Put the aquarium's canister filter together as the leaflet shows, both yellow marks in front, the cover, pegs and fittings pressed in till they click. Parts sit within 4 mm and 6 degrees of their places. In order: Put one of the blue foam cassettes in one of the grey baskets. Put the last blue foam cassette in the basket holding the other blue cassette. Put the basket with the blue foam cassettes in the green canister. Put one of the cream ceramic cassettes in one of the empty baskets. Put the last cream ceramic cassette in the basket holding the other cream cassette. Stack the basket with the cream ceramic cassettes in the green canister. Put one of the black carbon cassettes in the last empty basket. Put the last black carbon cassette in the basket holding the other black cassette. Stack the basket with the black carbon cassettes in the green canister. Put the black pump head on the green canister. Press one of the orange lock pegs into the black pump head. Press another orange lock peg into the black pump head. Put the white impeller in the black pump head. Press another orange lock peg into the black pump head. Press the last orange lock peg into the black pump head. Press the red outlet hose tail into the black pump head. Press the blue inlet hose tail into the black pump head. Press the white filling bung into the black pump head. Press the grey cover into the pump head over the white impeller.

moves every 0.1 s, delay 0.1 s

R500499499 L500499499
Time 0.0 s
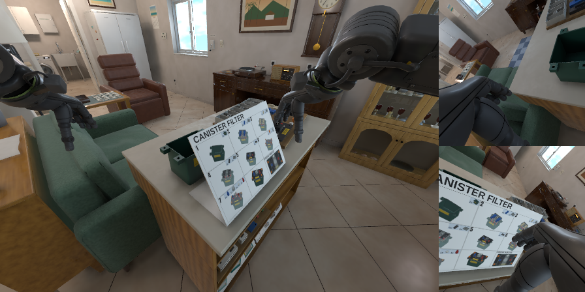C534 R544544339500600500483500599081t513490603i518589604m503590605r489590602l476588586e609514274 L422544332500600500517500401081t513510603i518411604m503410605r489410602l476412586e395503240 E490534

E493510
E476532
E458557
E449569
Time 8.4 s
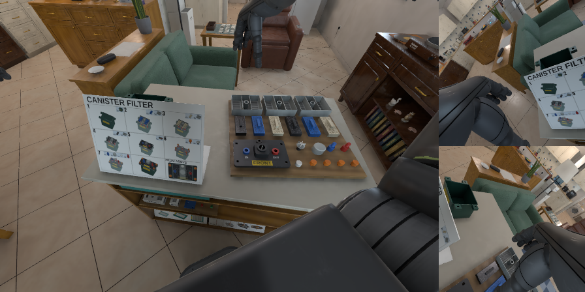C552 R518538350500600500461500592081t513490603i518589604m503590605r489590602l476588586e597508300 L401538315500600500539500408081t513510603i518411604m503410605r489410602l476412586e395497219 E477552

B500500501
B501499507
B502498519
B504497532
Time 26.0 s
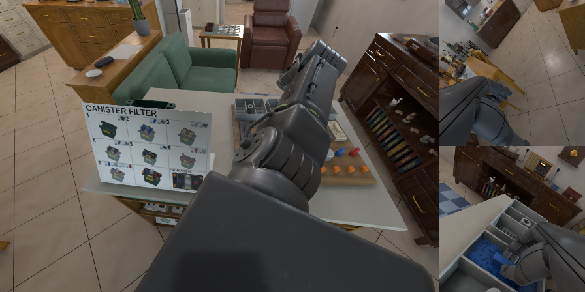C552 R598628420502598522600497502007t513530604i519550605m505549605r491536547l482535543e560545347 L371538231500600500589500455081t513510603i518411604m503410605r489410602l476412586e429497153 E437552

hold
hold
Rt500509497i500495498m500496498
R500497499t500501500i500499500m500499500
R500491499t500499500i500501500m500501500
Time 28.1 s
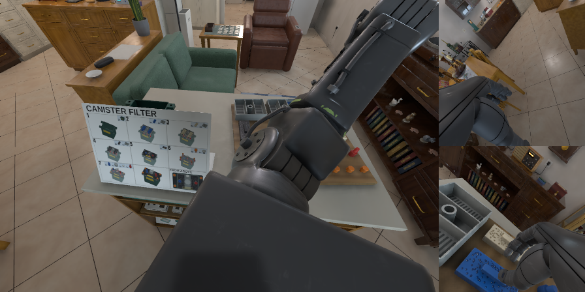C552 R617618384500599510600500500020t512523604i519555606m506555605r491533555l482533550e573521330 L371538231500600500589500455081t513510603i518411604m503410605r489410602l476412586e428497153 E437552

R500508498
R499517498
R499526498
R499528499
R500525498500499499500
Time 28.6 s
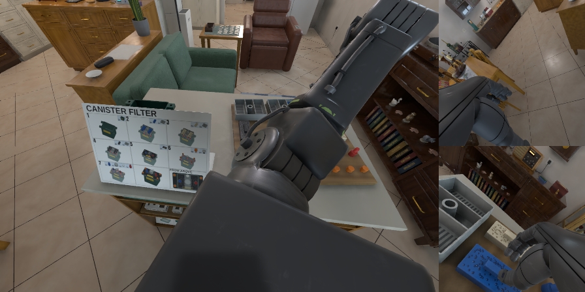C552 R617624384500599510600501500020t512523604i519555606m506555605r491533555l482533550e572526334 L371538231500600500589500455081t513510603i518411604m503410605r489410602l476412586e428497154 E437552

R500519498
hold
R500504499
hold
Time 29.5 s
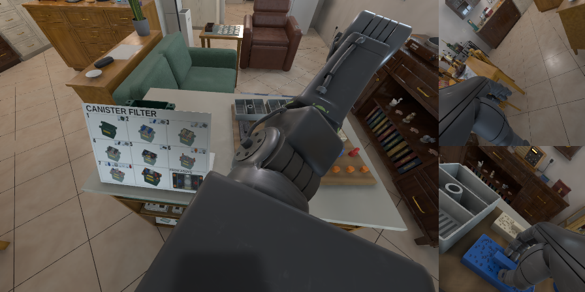C552 R617631384500599510600500501018t512524605i520554606m506555605r491533555l482533550e571529336 L371538231500600500589500455081t513510603i518411604m503410605r489410602l476412586e428497153 E437552

Rt500505500i500494500m500495500
Rt500505500i500493500m500495500
Rt501500500i500498500m500495500
Rt500502499i499497499m500499499
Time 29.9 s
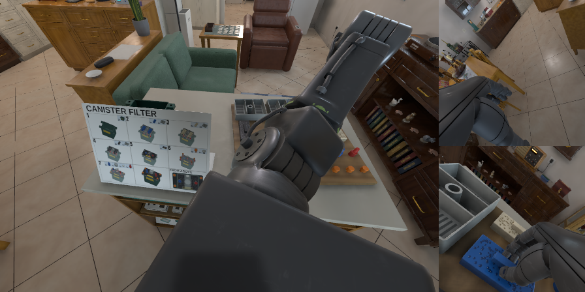C552 R617630384500599510600500501010t512527605i521549606m506549606r491533555l482533550e571529336 L371538231500600500589500455081t513510603i518411604m503410605r489410602l476412586e428497154 E437552

Rt501510497i498495498m499497498l500500499
Rt502517494i498492497m499495497r500500498l500500498
Rt502520492i498491496m499493496
Rt502519493r500500497l501500498
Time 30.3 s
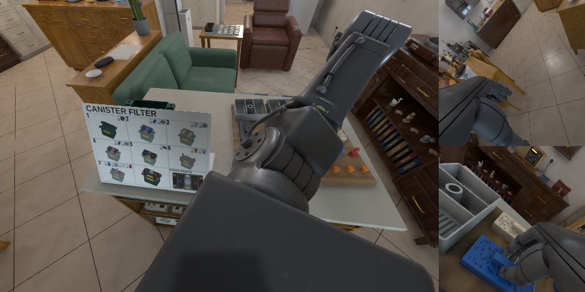C552 R617631384500599510600500501007t512529604i520548606m505549605r491533554l482533548e571529336 L371538231500600500589500455081t513510603i518411604m503410605r489410602l476412586e428497153 E437552

R500495499i498490496m500492496l501501498
R500488499t502517494r500500498
R499478500501500501500r500500498l500500498
R496468502
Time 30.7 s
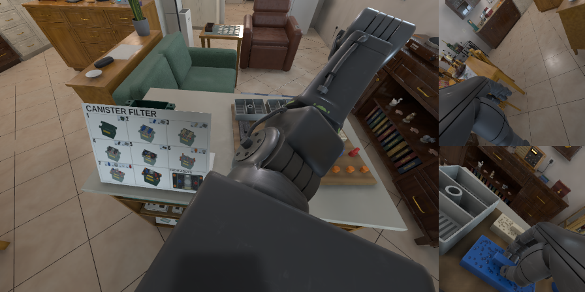C552 R617628384500599510600500501007t512529604i519548606m506549605r491533551l482534546e572527334 L371538231500600500589500455081t513510603i518411604m503410605r489410602l476412586e428497153 E437552

R487464509502500502500r500500498l500500498
R474468520502500503500
R462475530502500504500
R456482536502500504500r500501498l500501498
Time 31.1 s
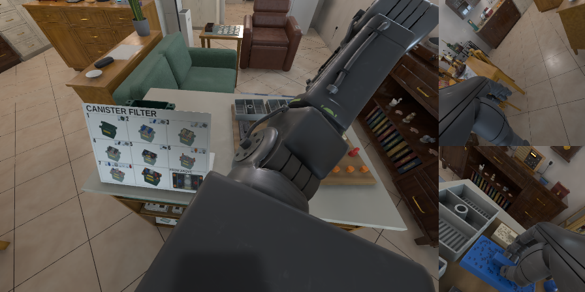C552 R609617390497599512600503501007t512529604i519548605m506549605r492533549l482534544e572521332 L371538231500600500589500455081t513510603i518411604m503410605r489410602l476412586e428497154 E437552

R453487539503500504500
R452489539503500504500
R452491539503500504500
R452493538503500504500m499492497r500501500l500501500
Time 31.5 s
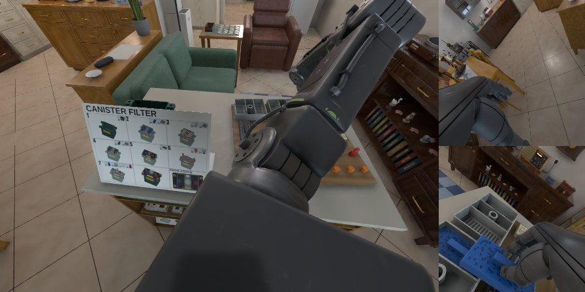C552 R593613404493599515600507501007t512529604i519548605m506549605r492534548l482535543e568523336 L371538231500600500589500455081t513510603i518411604m503410605r489410602l476412586e428497153 E437552

R453498537503500503500
R456504535503500503500
R463510529503500503500
R473514521r500501499
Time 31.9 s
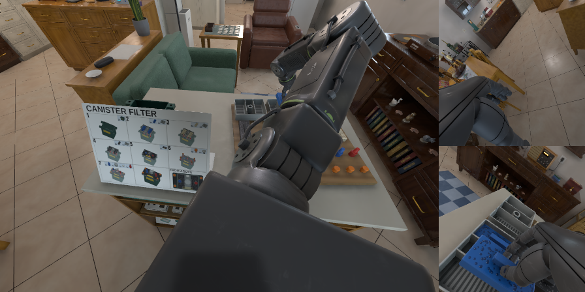C552 R578614416490598517599510500007t512529604i519548605m505549605r492535548l481535543e564531342 L371538231500600500589500455081t513510603i518411604m503410605r489410602l476412586e429497153 E437552

R483513512502500502500
R492508505
hold
hold
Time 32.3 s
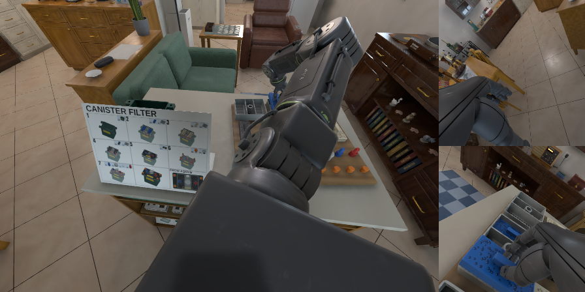C552 R573617420488598519599512501007t512529604i519548605m505549605r492536547l481536543e562535345 L371538230500600500589500455081t513510603i518411604m503410605r489410602l476412586e429497153 E437552

hold
hold
R502503500499501501500
R504507501497502501500
R506507499
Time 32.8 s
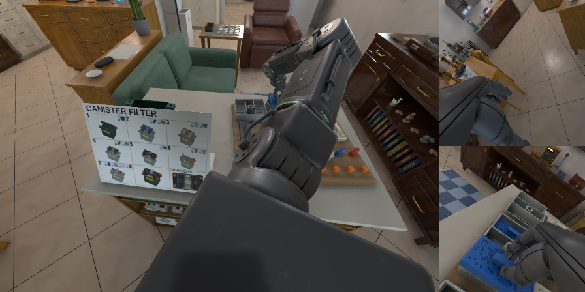C552 R574618420488598518599513499007t512529604i519548605m505549605r492536547l481536543e561537346 L371538231500600500589500455081t513510603i518411604m503410605r489410602l476412586e429497153 E437552

R506505496
R503503496498500496500
R500504497496500492500
R497506500494500490500
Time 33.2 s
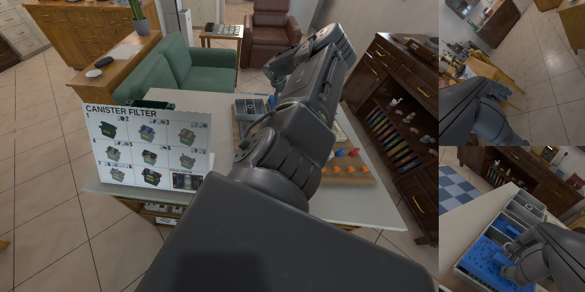C552 R575620419491599514600509499007t512529604i519548605m505549605r492536547l481536543e560539347 L371538231500600500589500455081t513510603i518411604m503410605r489410602l476412586e428497153 E437552

R496509501493500489500
R497512501495500492500
R499516500
R500516499
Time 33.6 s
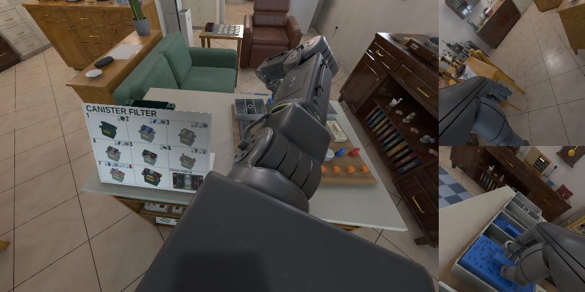C552 R574625420501600508600499498007t512529604i519548605m505549605r492536547l481536543e556546349 L371538231500600500589500455081t513510603i518411604m503410605r489410602l476412586e429497153 E437552

R500514499
R500510498
R500507499
hold
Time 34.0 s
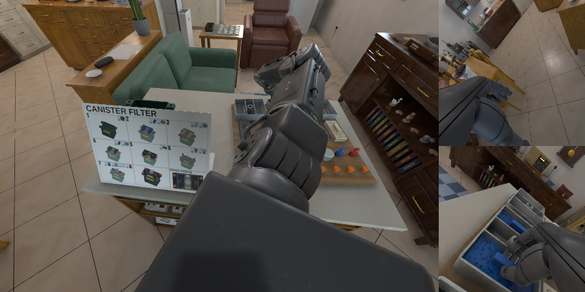C552 R574629420501600508600499498007t512529604i519548605m505548605r492536547l481536543e555549350 L371538231500600500589500455081t513510603i518411604m503410605r489410602l476412586e429497153 E437552

R501502499
hold
hold
R501500499t501509497i500495498m500496498
R501498499t500501500i500501500m500501500
